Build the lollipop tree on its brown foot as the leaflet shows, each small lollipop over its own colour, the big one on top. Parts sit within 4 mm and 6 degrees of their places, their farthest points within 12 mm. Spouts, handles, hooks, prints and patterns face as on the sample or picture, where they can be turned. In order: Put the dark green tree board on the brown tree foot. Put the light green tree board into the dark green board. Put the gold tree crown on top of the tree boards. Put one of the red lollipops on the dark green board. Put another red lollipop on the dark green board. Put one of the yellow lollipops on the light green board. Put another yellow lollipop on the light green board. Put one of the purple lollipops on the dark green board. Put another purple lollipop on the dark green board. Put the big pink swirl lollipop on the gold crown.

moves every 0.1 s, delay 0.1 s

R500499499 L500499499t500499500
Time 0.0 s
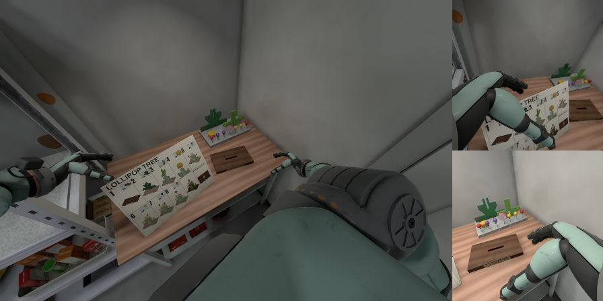C548 R553629346430568521534507594081t513490603i518589604m503590605e596600244 L419587313570563533552486416080t513510603i518411604m503411605e385588213 E459548

R496501496499499501500 L503496497501502501500t500494501i500506501m500506500
R491506492497499503500 L508491494503506502500t500489501i500511501m500512500
R485512485493498505500 L513485490506510502500t500487501i500513501m500512500
R478518477490496507500 L518480486508513503500t500494500i500504500m500506500
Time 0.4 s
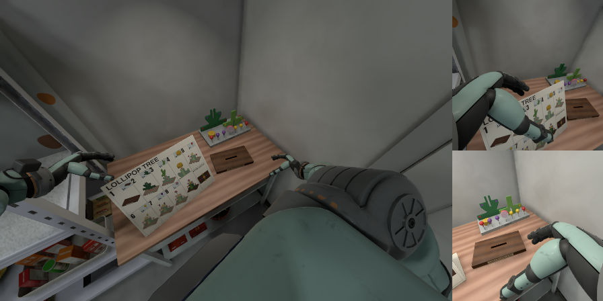C548 R549632342426566516532513594081t513490603i518589604m503590605e595600243 L422584310571563530545491411066t513500605i518422606m503421605e385587211 E459548

R472520470488495509500 L521479483509515505500t500496500i500504500m500505500
R469521465486496511500 L522479481510516505500t500496500m500502500
R468519463486496511500e493500488 L521479480510516505500t500485500i500510500m500506500
R468517461486495511500e493499489 L520480480510515505500t500498500i500501500m500501500
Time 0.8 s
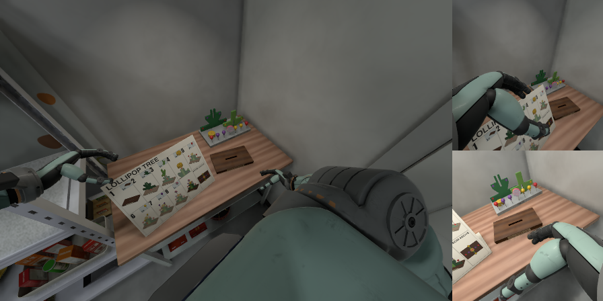C548 R537641330417556502524533591081t513490603i518589604m503590605e594600239 L431576303572565524526506404057t513495605i518426606m504425605e384587210 E459548

R469515460485495511500e495498489 L521481479510515505500t500503500m500501500e501503498
R470512460485496511500e495497490 L521482478510515505500m500499500
R471509461485496510500e495497490 L520483478510515505500
R473506463486496510500 L519484478511515505500
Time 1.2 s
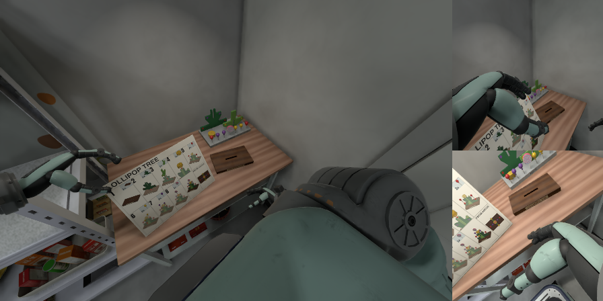C548 R521647310409538484510557582081t513490603i518589604m503590605e590599233 L441567292571568517500524403056t513495605i518426606m504426605e384587208 E459548

R479503470489497508500 L516487480509512504500
R486501479493498505500 L512491485506509503500
R492500488496499503500e505497501 L507494492504506501500
L503497497
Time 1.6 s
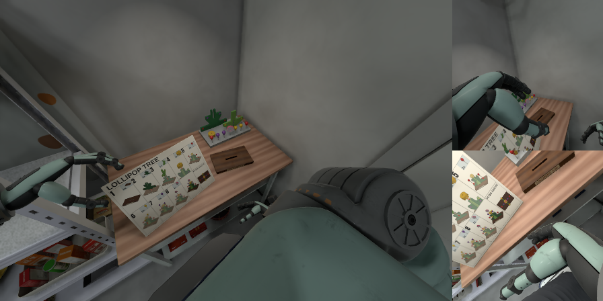C548 R514648300407528478502566575081t513490603i518589604m503590605e589598231 L446564286570570515486534407056t513495605i518426606m504426605e384587208 E459548

hold
hold
hold
hold
hold
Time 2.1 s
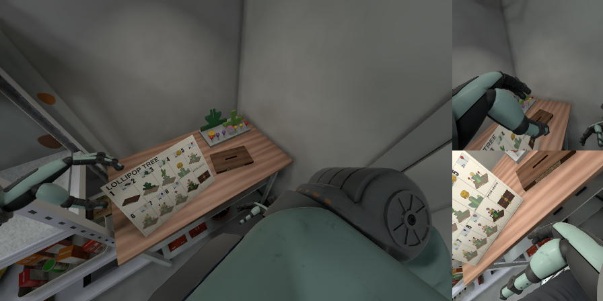C548 R514648300407527477502567574081t513490603i518589604m503590605e590598231 L446563285570570515485535407056t513495605i518426606m504426605e384588207 E459548

R500498500 L500498500
hold
hold
hold
B500498497
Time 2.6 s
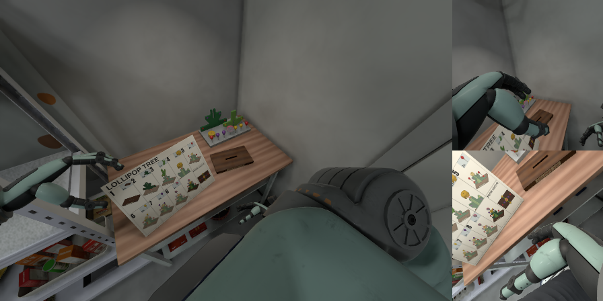C548 R514648300407527477502567574081t513490603i518589604m503590605e590598231 L446563285570570515485535407056t513495605i518426606m504426605e384587208 E459548

B501495488
B502489477
B503484465
L503499505 B504479455
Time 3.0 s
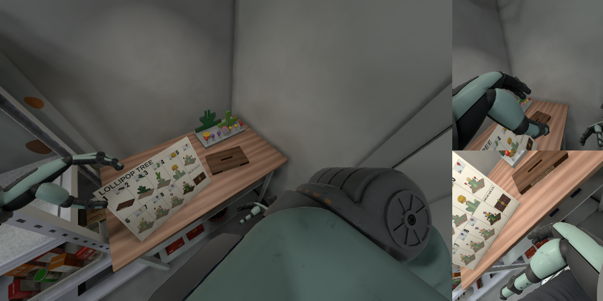C548 R515647300407528478502567575081t513490603i518589604m503590605e591598233 L446563286570569515485535407056t513495605i518426606m504426605e385588207 E459548

B504474446
B504470438
B505468432
B505466428
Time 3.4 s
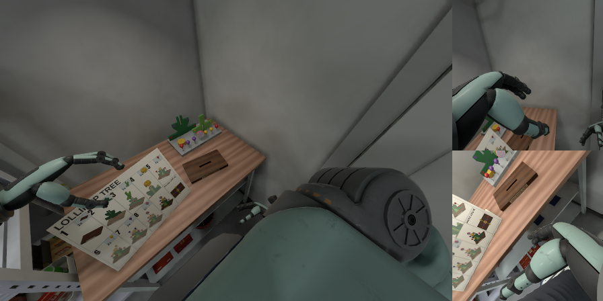C548 R515648300407528477502567574081t513490603i518589604m503590605e590598232 L446563285570570514485534407056t513495605i518426606m504426605e384587203 E459548

B505464425
B505464424
B505465425
B505466427
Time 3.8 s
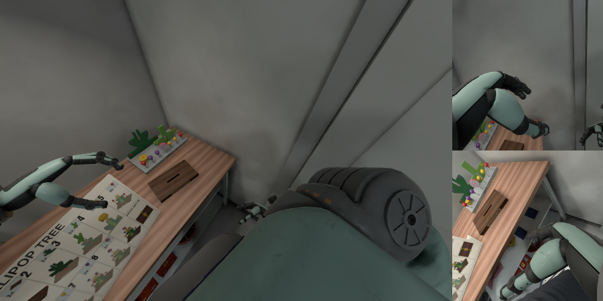C548 R514648300407528477502567574081t513490603i518589604m503590605e589598232 L446563285570570514485534407056t513495605i518426606m504426605e384587202 E459548

B504468432
B504471439
B504475447
R500498498500500500500 B504479455
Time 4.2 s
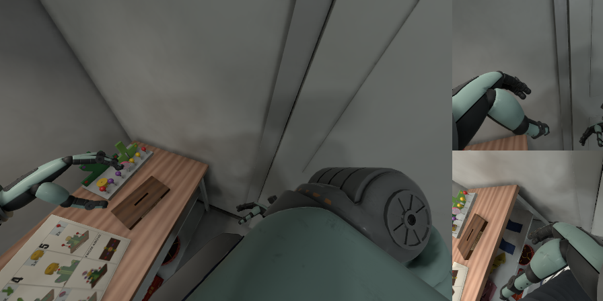C548 R514648299406527477502567574081t513490603i518589604m503590605e589598231 L446563285570570514485534407056t513495605i518426606m504426605e383587203 E459548

B503484465
B502489477
B501494489
B501498494
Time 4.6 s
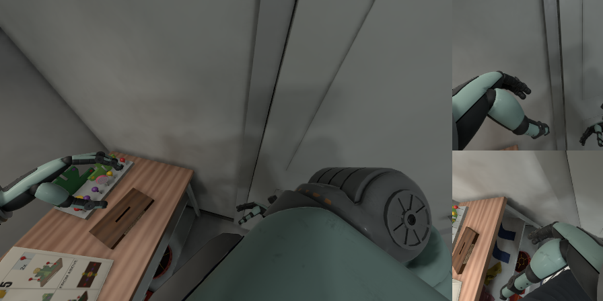C548 R514648299406527477502567574081t513490603i518589604m503590605e590597230 L446563285570570514485534407056t513495605i518426606m504426605e383587206 E459548

B504500488
B509500477
B514500465
B517499454
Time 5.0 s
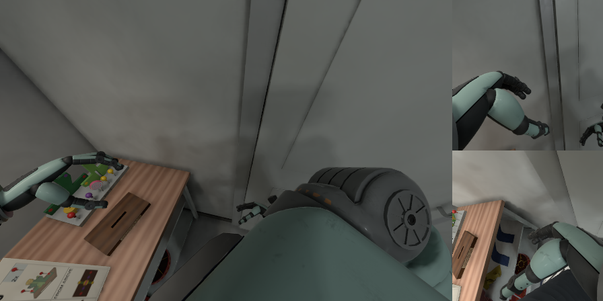C548 R514647301406527478502567574081t513490603i518589604m503590605e590598234 L446563286570570515485535408056t513495605i518426606m504426605e384588207 E459548

B521498445
B524497437
B526497431
B527497427
